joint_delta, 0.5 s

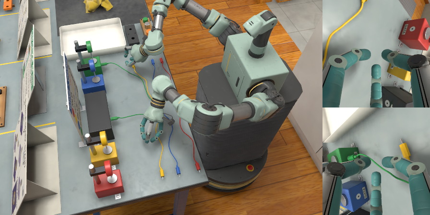R joints 125 35 -127 116 -143 103 99, 556 -294 88, 50 -48 -72, -41 61 -68, 22, tips 0 -19 147, 17 10 146, -17 9 146. L joints 117 19 -116 104 -142 120 101, 558 191 86, 40 54 -74, 31 68 67, 22, tips 0 19 147, 16 -10 147, -17 -10 146. Torso joints 201. Base. Camera 649 810 1216, -13 -55 -82, -97 24 0

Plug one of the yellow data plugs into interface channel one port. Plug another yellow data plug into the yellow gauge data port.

R460390498417574638577500t500500500i500500500m499501500 L485513440413545589522501t500500500i500500500m500500500 B500500500
